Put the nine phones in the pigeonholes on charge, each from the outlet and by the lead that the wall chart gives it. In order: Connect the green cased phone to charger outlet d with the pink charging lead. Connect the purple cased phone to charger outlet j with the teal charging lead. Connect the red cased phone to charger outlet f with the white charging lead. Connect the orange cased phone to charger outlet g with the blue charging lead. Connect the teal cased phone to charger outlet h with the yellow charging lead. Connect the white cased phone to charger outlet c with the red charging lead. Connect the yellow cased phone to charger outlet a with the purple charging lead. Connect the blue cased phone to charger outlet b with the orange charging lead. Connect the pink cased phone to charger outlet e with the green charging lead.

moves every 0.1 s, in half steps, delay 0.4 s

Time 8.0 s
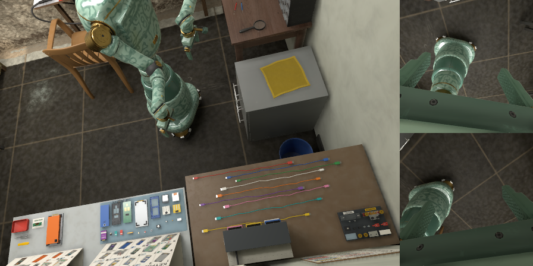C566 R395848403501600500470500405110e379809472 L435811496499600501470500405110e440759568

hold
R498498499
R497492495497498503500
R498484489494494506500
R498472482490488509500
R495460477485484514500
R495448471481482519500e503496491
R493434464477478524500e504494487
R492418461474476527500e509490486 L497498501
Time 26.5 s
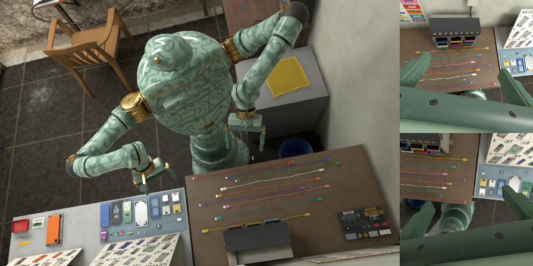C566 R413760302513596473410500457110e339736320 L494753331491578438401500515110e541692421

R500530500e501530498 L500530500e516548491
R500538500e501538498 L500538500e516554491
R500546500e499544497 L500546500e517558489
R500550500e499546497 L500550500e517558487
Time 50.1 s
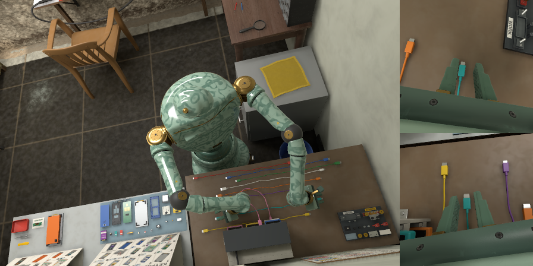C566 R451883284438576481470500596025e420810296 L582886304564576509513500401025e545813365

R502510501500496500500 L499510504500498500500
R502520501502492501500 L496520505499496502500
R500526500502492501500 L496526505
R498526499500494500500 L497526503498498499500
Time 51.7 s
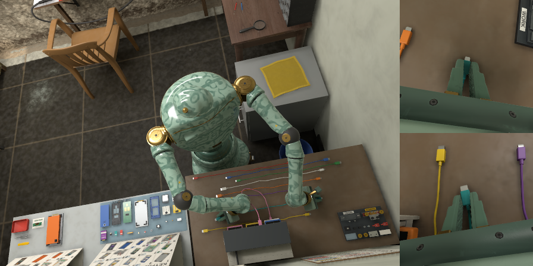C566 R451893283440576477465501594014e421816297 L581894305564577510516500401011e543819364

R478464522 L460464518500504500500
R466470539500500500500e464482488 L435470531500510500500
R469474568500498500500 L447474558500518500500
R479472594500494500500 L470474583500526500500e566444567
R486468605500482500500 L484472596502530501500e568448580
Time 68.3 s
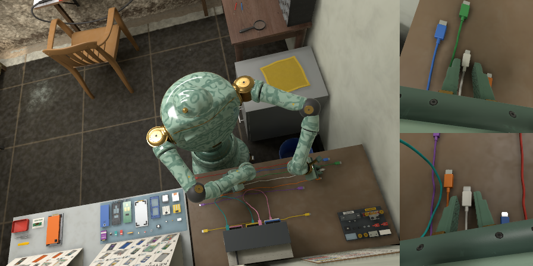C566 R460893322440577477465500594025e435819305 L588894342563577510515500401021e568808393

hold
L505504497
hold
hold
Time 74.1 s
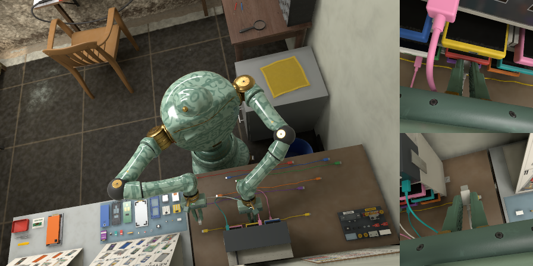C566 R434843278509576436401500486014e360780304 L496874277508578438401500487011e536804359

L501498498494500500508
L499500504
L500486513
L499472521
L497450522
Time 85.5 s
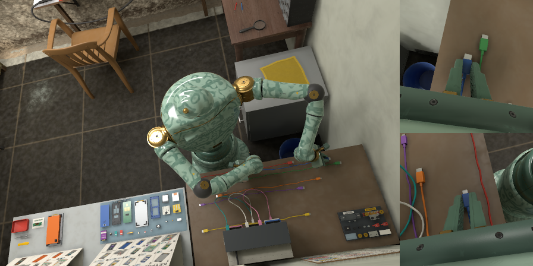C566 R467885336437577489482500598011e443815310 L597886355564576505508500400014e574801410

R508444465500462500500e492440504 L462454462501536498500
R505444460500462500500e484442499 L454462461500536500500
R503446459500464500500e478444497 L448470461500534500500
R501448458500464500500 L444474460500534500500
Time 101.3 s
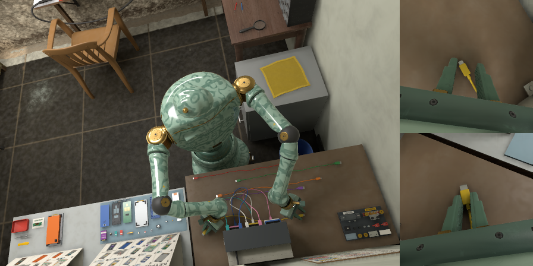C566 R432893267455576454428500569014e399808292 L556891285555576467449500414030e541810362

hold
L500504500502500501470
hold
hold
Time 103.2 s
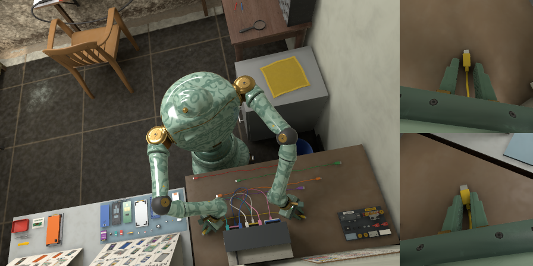C566 R432893267455577454428500570014e399808292 L555894285555577467449500414025e540812361

L500458500
L500468500
L500484500
hold
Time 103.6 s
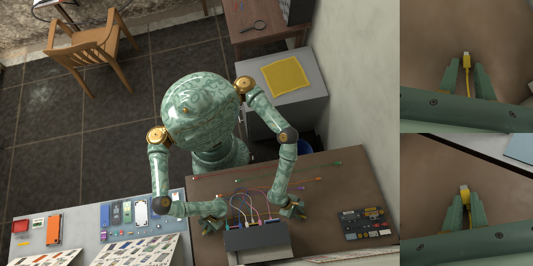C566 R432893267455577454428500570014e399808292 L556890285555577467449500414025e541809362

hold
hold
hold
L498500499
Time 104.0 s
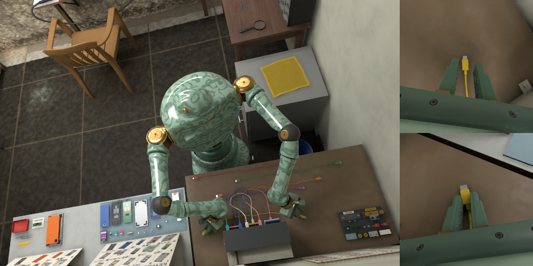C566 R432893267455577454428500570014e399808292 L556886285555577467449500414025e541806362

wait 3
L504510495500504500500
L507520492500506500500
L509526492
L506526494498502499500
L501526498
L500522500500502500500
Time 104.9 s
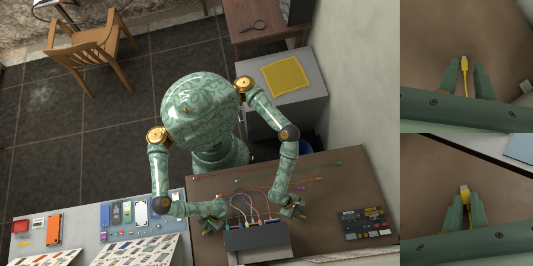C566 R432893267455577454428500570014e399808292 L557889284554577466447500415025e541808362

L500514500
hold
L500504500500500500475
hold
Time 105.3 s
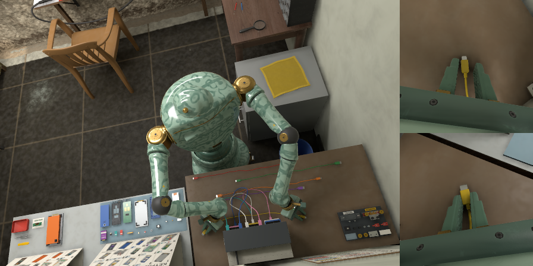C566 R432893267455577454428500570014e399808292 L557894283554577465446500416025e541812362

hold
hold
hold
hold
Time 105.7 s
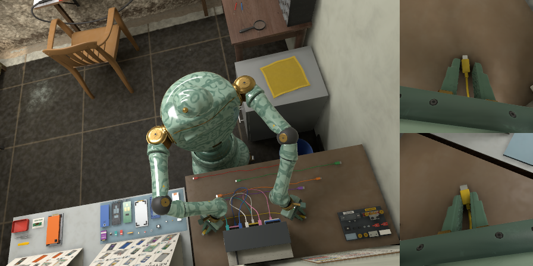C566 R432893267455577454428500570014e399808292 L557894284554576465446500416011e540813362

R499488504 L499488502
R498474506503496499500 L498474506501502503500
R502472507509488492500 L497472508506510508500
R505482510513482487500 L493484508512518515500
R506492508518478485500 L492492506514522520500
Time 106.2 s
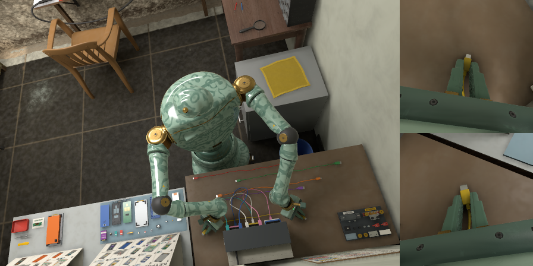C566 R432892268455577454428500570014e398807292 L557894284554577465446500416011e541812362

R507494504520476486500 L490494505516522520500
R509494505522476486500 L490494505517524518500
R508496509522476486500 L490494505518524517500
R508496509522476486500 L492496506520524517500
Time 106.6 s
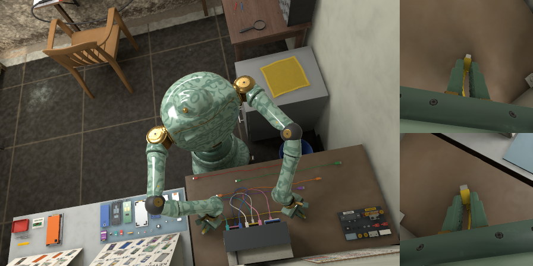C566 R433888269467584457420500560014e390804291 L556890285543584466437500422011e546808365

R508496507523474487500 L491496508520524517500
R509496510525474489500 L489496509520526515500
R509492518522476491500 L488494517519524513500
R508482545516480495500 L486484548514520509500
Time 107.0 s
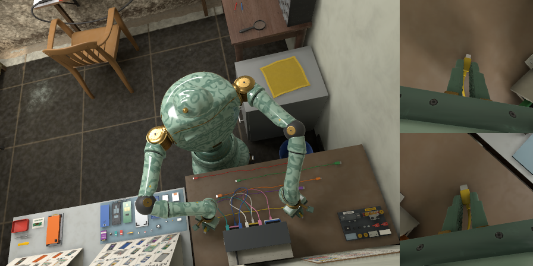C566 R435887270483593466410500544014e380804292 L554889286525593472424501435011e548808367

R509472573510486497500 L484472579509514505500
R508466587504490499500 L484466598506510502500
R507468587502494501500 L484468602502508501500
R507470587502494501500 L485468600502506501500
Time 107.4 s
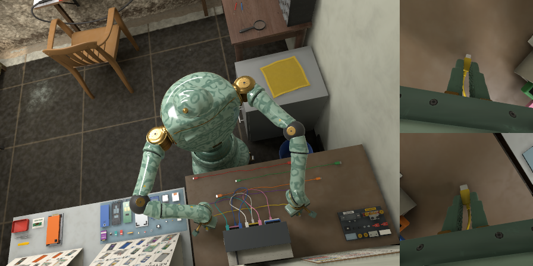C566 R437886275494598479404500527014e374803294 L551887290512597481414500449011e550807369

R508468587500494500500 L485470600502506501500
R508466589500494500500 L485468600502506501500
R507462585 L484462596
R510446563502496501500 L484446573502504501500
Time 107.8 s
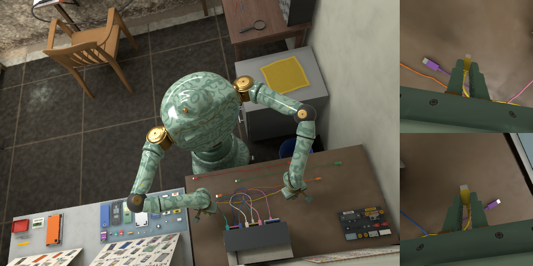C566 R438879294496598481402500521014e373799294 L548880311509598482411500454011e562796384

R512432534 L478432541501504498500
R493444496495498503500 L458432500495506496500
R472462463490500503500 L436442466489508494500
R459472446489500502500 L424448449485508493500
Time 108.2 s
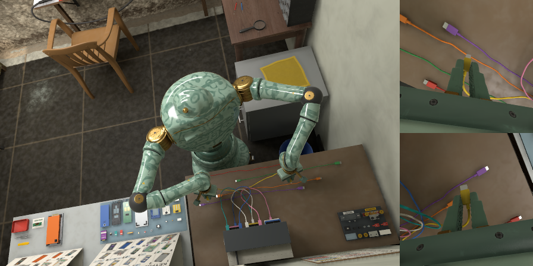C566 R440870311497598480402500518014e378794294 L544871330508598481409500458011e568789400

R456472443489500502500 L421446446485510495500
R457472445487500502500 L421446448484510497500
R459472446484500503500 L422448448482510496500
R457470445482502504500 L421448446483510494500
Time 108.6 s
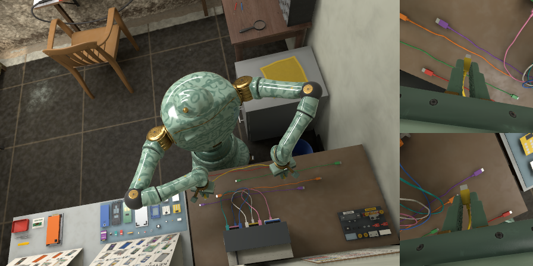C566 R436860305496597476401500517014e372788297 L533858325511596475407501463011e564781396

R457470445480502504500 L419452445483512494500
R457470447477500505500 L416466444482512496500
R460472449475500504500 L414478441482510496500
R462472451475500504500 L412490441482510496500
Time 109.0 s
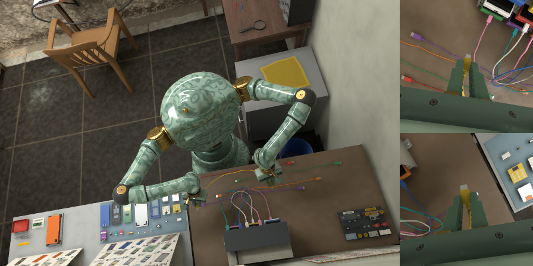C566 R427854293494594465401500517014e360786302 L516847313512592463405500470011e555775386

R463474454475500504500 L410500440482510496500
R467476459477500505500 L410504440482510498500
R474480466482500504500 L411506438484512499500
R481484475487500502500 L418518443484510499500
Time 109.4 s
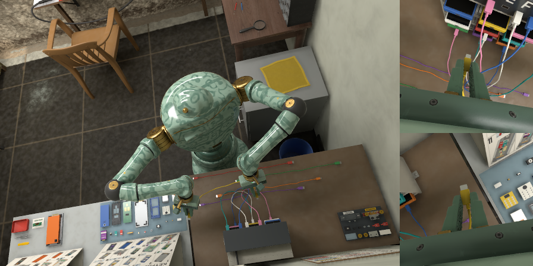C566 R418848282491586450401500517014e352785307 L497842300512586451403501477011e542773374

R487488483491500501500 L428534450485510499500
R492494491 L456558468490506499500
R498498499497500501500 L484576486
L499578496
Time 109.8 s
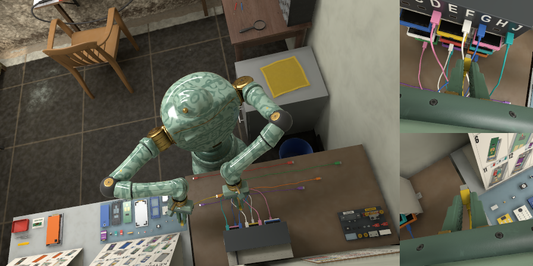C566 R412844274489578439401500517014e347786310 L478844287510580440401500484011e527777362

L499570496
L495564496
L495562496
L495554496
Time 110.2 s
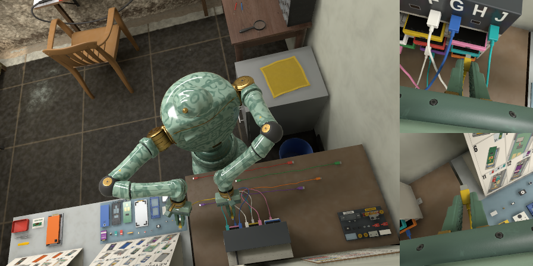C566 R411843273489577437401500517014e346786310 L472858282509577436401500487011e521786356

L497542497
L498522499
R500498500 L499506502
hold
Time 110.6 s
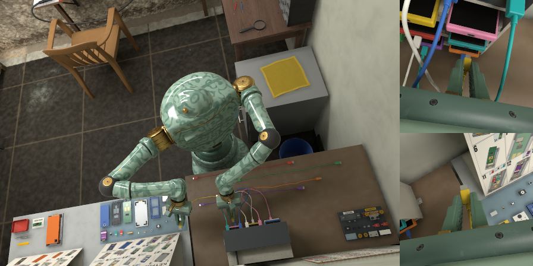C566 R411843273489577437401500517014e346786310 L471872281509577437401501487011e518795353

hold
hold
hold
hold
hold
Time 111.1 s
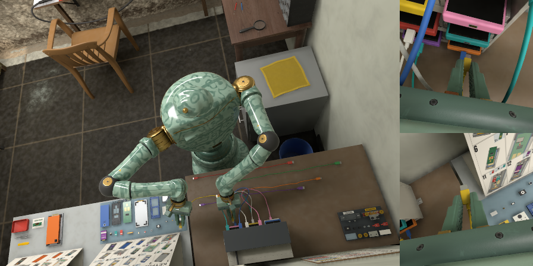C566 R411843273489577437401500517014e346786310 L471875281509577437401501487011e518797353

hold
L507498492
L512496483
L510498482
L505498485
L503498486
L500498487
L501498485
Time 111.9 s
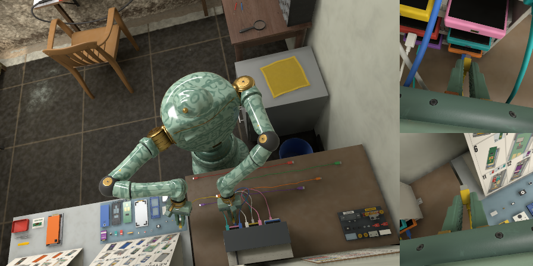C566 R411843273489577437401499517014e346786310 L473874279509577437401501487011e518798353

L502498482
L504498476
L505498472
L504498476
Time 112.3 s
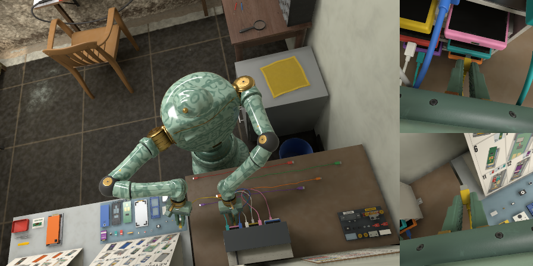C566 R411843273489577437401500517014e346786310 L473874276509577437401501487011e517799352

hold
L505498479
hold
L505498480
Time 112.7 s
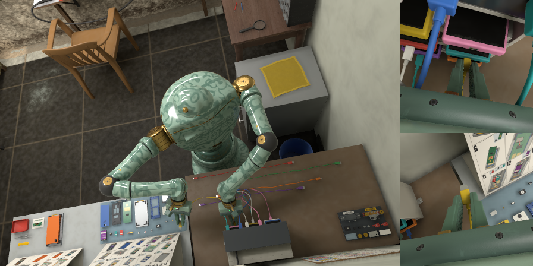C566 R411843274489577437401500517014e346786310 L473874275509578439401501487011e516800352

L504498489
L501498496494500500510
L501498498494500500508
L499500502
hold
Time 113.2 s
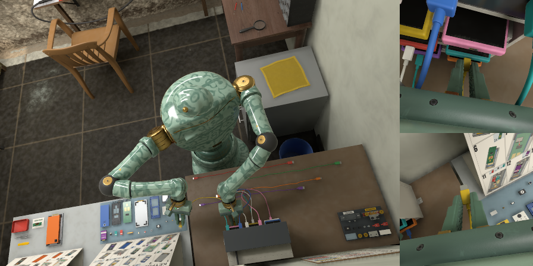C566 R411843273489577437401500517014e346786310 L473874275509578438401501487011e516799352

L501496504
L499488510
L498474518
L499450523
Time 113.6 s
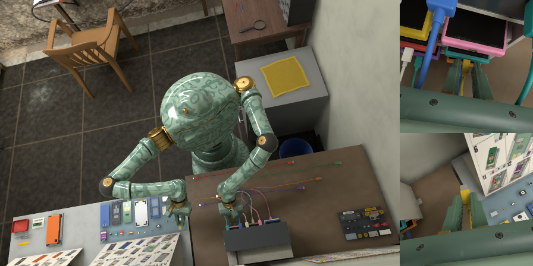C566 R411843273489577437401500517014e346786310 L473874274509577436401500487019e517799352

L497428520
L498414512e515450518
R503500503 L501408504
R520498505500498500500 L502404501
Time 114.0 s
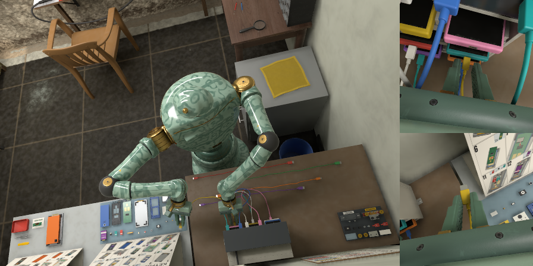C566 R411843273489577437401500517014e346786310 L473870277509576436401500487019e519794353

R542496506500494500500 L506412506502498501500
R571494509500490500500 L537446527500486500500
R594494515500486500500 L571482552500472500506
R611494516499482497500 L590500564500466500500
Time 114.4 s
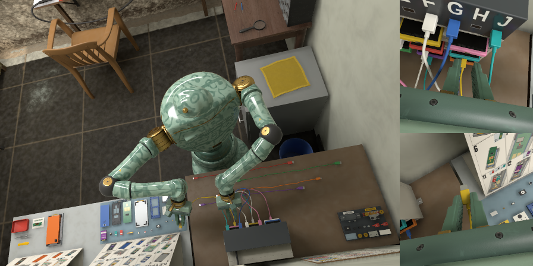C566 R412843273489577437401499517014e348785309 L473852279508576436401500487019e521783357

R614494518499482497500 L593502568500464500500
R612494517501482498500 L591502567500464500500
R614492518501482498500 L591502567500464500500
R614492518501482498500 L593502568502464501500
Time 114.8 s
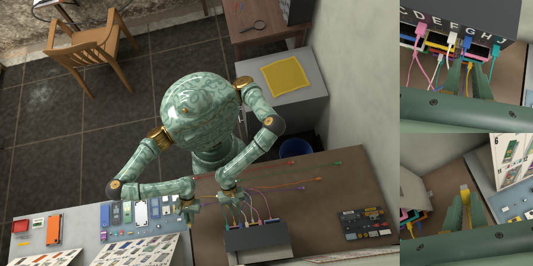C566 R429842275494577436400499509014e365779302 L483842286517577438403500474025e528774364

R609496514498482499500 L593502568503464499500
R590508501498486499500 L591502569501462498500
R569524490499490497500 L591504569500462500500
R542532481 L593502569500464500500
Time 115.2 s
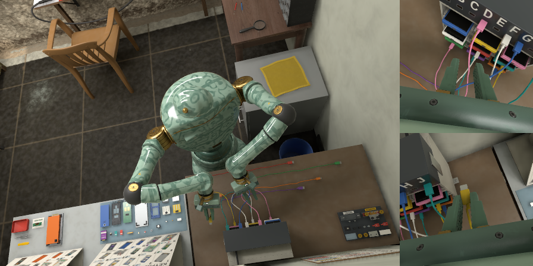C566 R453841279503577436400500496014e387777299 L502842301532577444413499450025e538769373

R522530478 L593502569501464498500
R509518486500500500500 L591502569501462498500
L591502569500462500500
L587502567502464501500e542508556
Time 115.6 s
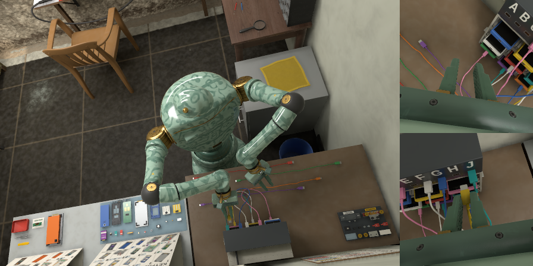C566 R472844279508576436401500487014e401780298 L522843315545577455430499429025e547766384

L582502564500468500500e535508554
L564502549501474498500e524504542
L543500534501482498500
L521500518
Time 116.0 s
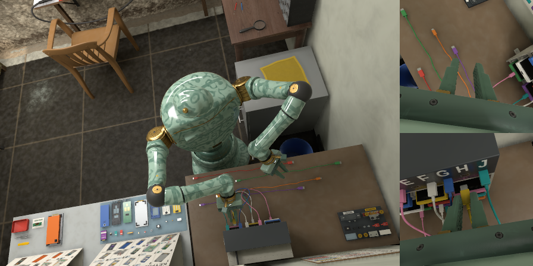C566 R474848276509576436401500487014e402782297 L541843330556577468451499413025e555767396

L506500506500496500500
hold
hold
R496498494
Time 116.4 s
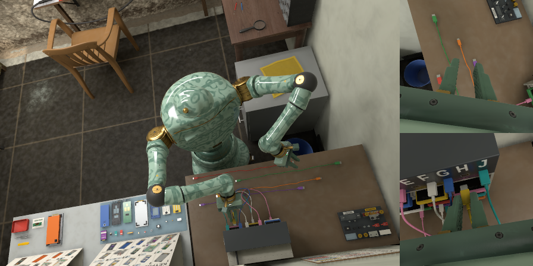C566 R474848276509576436401500487014e402782297 L553843339560577478466499406025e559767403

R492496487 L500498500
R495498484
R499498485
R500498487
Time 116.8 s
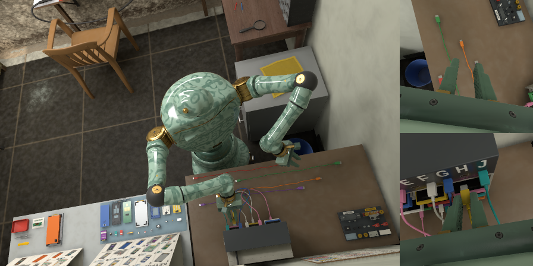C566 R473848276509576436401500487014e401782297 L553843340560577478467499406025e559767403

R502498488
R501500484
R503500480
R502500475
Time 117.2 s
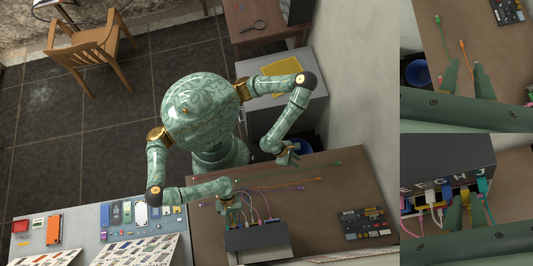C566 R473847273508576436401500487014e400783297 L553843339560577478467500406025e559767403

R503500473
R501500477
hold
R501500477
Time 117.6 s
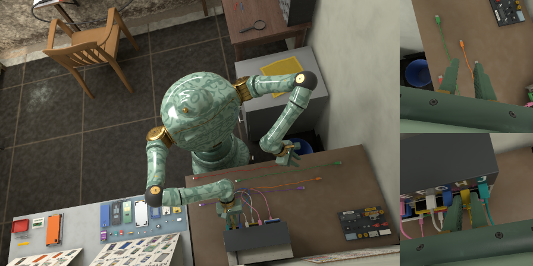C566 R473847270508577437401500487014e400783296 L553843340560577478467499406025e559767403

hold
R501500479
R500500487
R499500496494500498510
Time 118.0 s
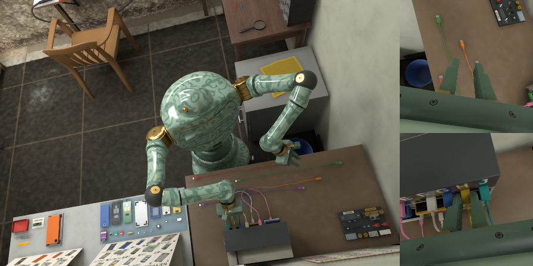C566 R473847270508578438401500487014e400784296 L553843340560577478467499406025e559767403

R499500497496500499505
hold
R499498502
R501494504 L499502504
R499482510 L497518509500494500500
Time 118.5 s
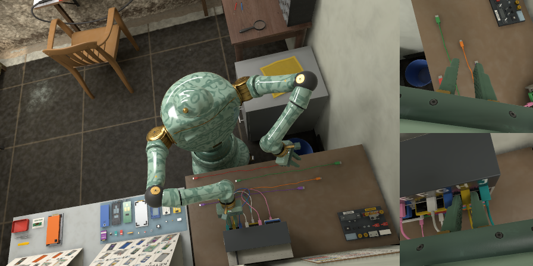C566 R473847269509577437401500487019e400783296 L553843339560577478467500406025e559767403

R495468520498502499500 L496538518500488500500
R481462538498510499500 L496564530500480500500
R466468556500520500500 L495586539500472500500
R455480565502530501500 L493600544500468500500
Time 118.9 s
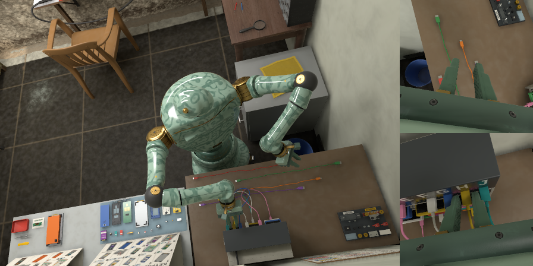C566 R473846270509577436401500487019e400782297 L553845340561577479468499405025e559768402

R448492567501536503500 L491604545500466500500
R445496570499538502500 L493602538500466500500
R444498572500540500506e516486510 L496598530500470500500
R445504570502540501500 L496578518500478500500
